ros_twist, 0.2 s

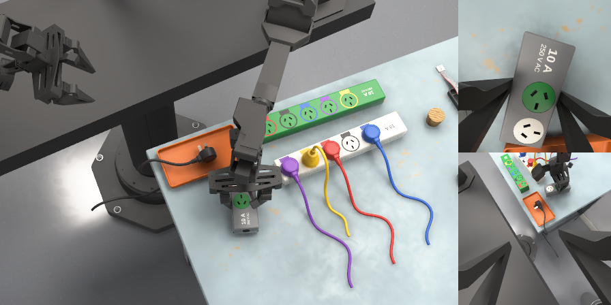R 239 -160 1081, 27 51 -82, 92 -38 7, 66. L 506 47 831, 14 -6 -99, -37 -93 0, 54. Camera 895 -220 2094, -37 21 -91, 46 89 2

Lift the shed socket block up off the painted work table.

right_twist: {linear: {x: 0.000, y: 0.000, z: 0.000}, angular: {x: 0.00, y: 0.00, z: 0.00}}
right_gripper: {position: 0.066}
left_twist: {linear: {x: 0.005, y: 0.009, z: 0.049}, angular: {x: 0.01, y: 0.00, z: 0.38}}
left_gripper: {position: 0.044}
